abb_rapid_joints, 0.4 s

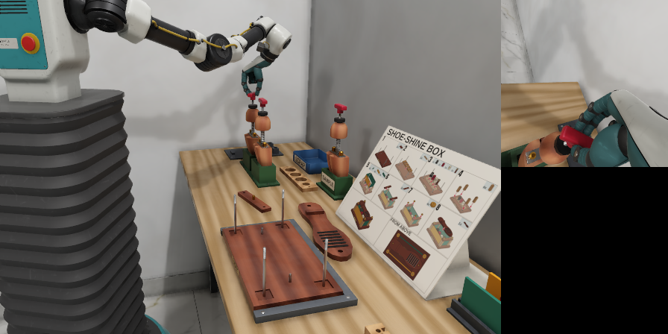R joints 57 35 48 58 -106 -80, 539 -454 303, 1 0 -100, 37 93 0, 18, tips 15 28 125, 23 61 125, 6 62 126, -10 40 66, -21 39 59. Torso joints 453. Base. Camera -978 -707 536, 93 16 -33, 17 -99 -1
MoveAbsJ [56.9,35.4,48.4,58.2,-106.2,-80.0], vmax, fine, tool0;
g_MoveTo 18.4;
Set_thumb [14.5,27.8,124.7];
Set_index [23.4,60.8,125.3];
Set_middle [6.3,61.6,125.9];
Set_ring [-9.7,40.0,65.9];
Set_little [-20.9,38.9,59.2];
Set_torso [453.5];
Set_base [0.0,0.0,0.0];

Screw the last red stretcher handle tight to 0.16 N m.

MoveAbsJ [40.1,40.9,73.1,63.1,-92.5,-47.0], vmax, fine, tool0;
g_MoveTo 2.6;
Set_thumb [16.3,40.4,121.6];
Set_index [22.6,56.9,124.6];
Set_middle [6.4,55.8,123.4];
Set_ring [-9.7,41.0,63.9];
Set_little [-20.9,38.9,58.2];
Set_base [0.1,0.2,0.0];
